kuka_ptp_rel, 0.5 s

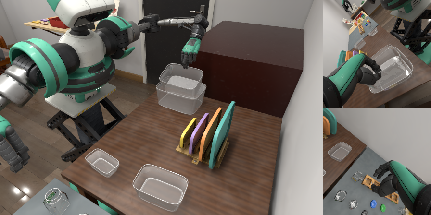R joints 3 67 59 118 81 -109 8, 355 -470 1115, 1 -1 -100, 100 0 1, 24, tips 15 27 124, 24 66 125, 6 66 125, -10 40 66, -21 39 59. L joints 103 93 -84 108 129 -90 -74, 370 354 996, 0 0 -100, 4 100 0, 0, tips 15 -41 123, 22 -53 125, 9 -53 126, -10 -43 56, -22 -42 50. Torso joints 216. Base. Camera 740 -557 1427, -40 71 -58, 87 49 0

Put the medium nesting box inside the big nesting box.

L: PTP_REL {A1 -7.04, A2 0.39, A3 -4.76, A4 0.86, A5 -3.43, A6 8.83, A7 -6.69}
L: SET_middle({middle_x 0.3, middle_y -0.7, middle_z -0.4})
